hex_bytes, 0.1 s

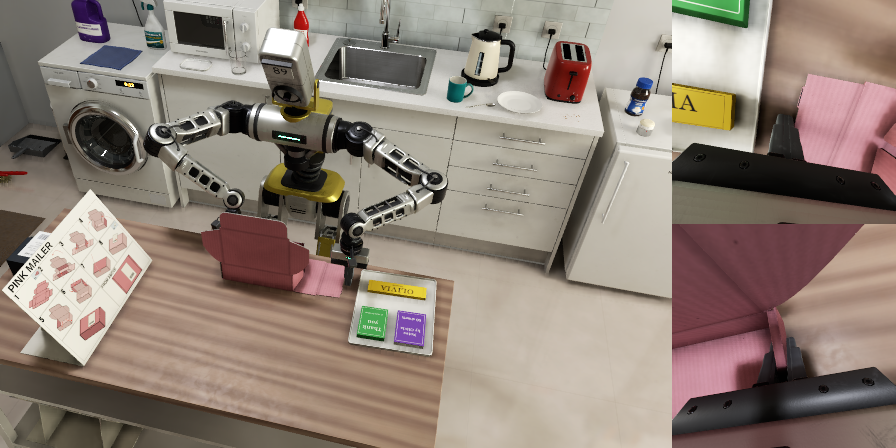R -305 1343 1348, -11 85 -52, -98 0 21, 9. L 79 1360 1300, -3 99 -13, -98 0 21, 0. Base. Camera 1373, 2 65 76, 100 -3 0

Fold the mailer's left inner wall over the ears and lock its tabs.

800800800800800800EFE7FF82B801800800800FFF800800800
